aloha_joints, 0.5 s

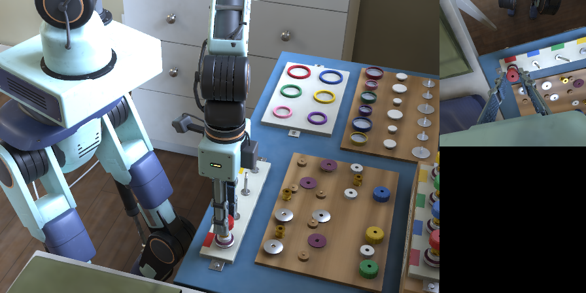R joints -39 49 -60 118 59 50 102, 450 -62 80, 0 0 -100, -37 93 0, 31. Torso joints 374. Base. Camera 949 -699 873, -49 61 -62, 78 63 0
[-0.678, 0.861, -1.050, 2.063, 1.034, 0.873, 1.772, 0.22, 0.374, 0.000, 0.000, 0.000]

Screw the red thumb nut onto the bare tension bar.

[-0.669, 0.850, -1.033, 2.069, 1.027, 0.857, 1.705, 0.33, 0.374, 0.000, 0.000, 0.000]
